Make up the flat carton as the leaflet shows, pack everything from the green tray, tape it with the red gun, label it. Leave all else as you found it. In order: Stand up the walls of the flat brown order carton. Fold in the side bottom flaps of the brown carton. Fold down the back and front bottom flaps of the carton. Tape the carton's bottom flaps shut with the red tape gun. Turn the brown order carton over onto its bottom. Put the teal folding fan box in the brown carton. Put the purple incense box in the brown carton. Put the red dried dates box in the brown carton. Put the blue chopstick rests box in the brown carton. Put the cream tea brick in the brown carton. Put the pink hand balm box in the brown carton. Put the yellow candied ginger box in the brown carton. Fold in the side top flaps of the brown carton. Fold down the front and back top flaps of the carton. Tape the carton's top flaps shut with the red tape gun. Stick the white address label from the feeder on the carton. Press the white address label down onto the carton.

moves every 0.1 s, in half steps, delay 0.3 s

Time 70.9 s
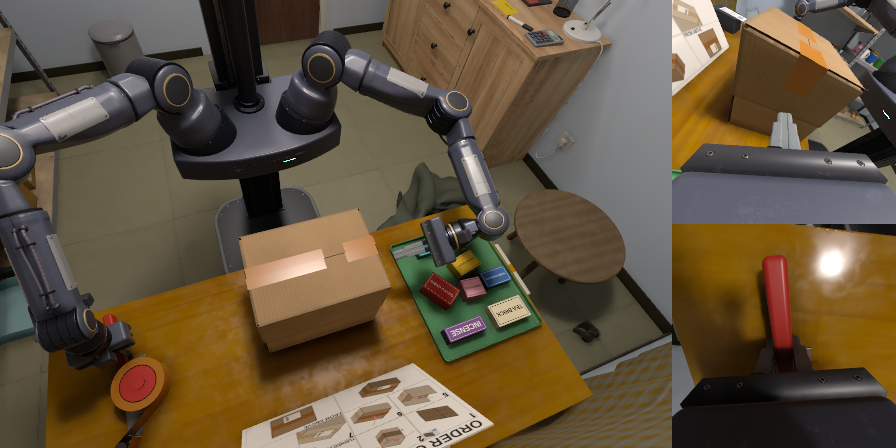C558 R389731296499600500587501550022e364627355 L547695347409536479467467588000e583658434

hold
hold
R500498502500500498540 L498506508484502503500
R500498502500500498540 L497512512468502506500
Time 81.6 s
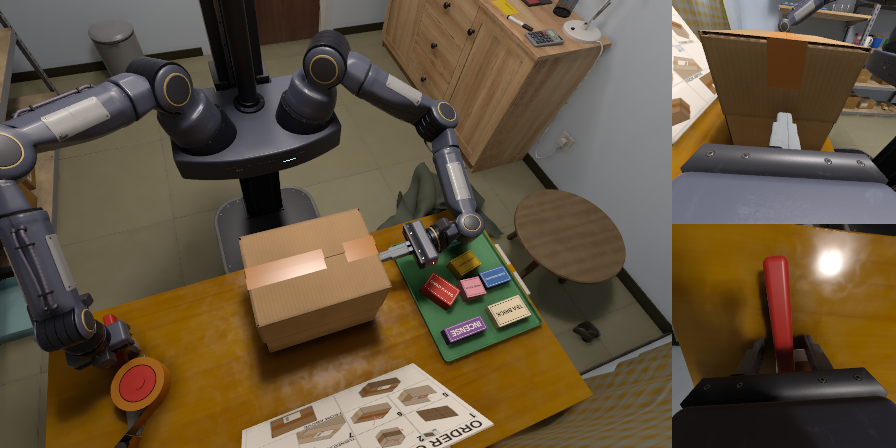C558 R389731296500600500587500550056e365626355 L539701348407521471470500595000e581672441

R500498502500500500467
hold
hold
R500480502
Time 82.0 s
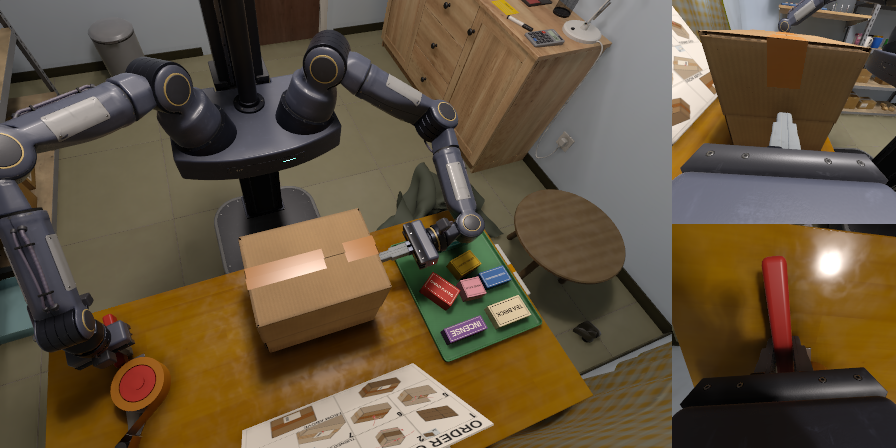C558 R389731296500600500587500550022e365626355 L539701348407521471470500595000e581672441

R500448500
R504422496
R510412495496500494500e491452520
R512430495494500494500e489466519
R504468500
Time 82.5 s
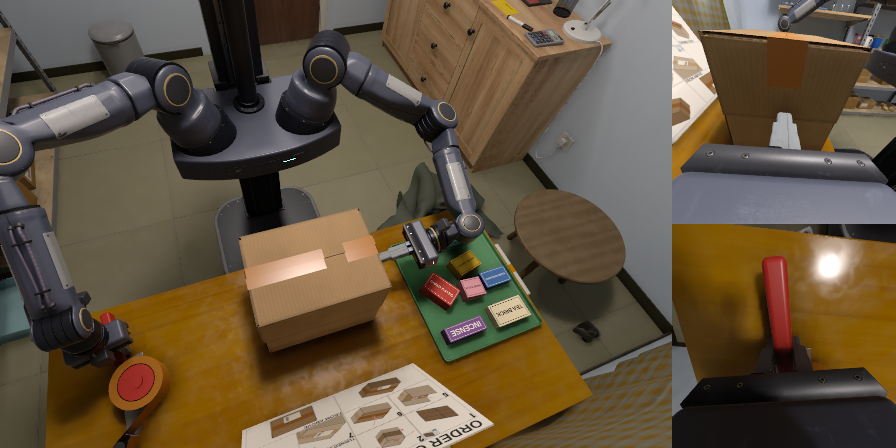C558 R389727296499600501587500550022e365623356 L539701348407521471470500595000e581672441

R502492502
hold
hold
R537476482487506485500
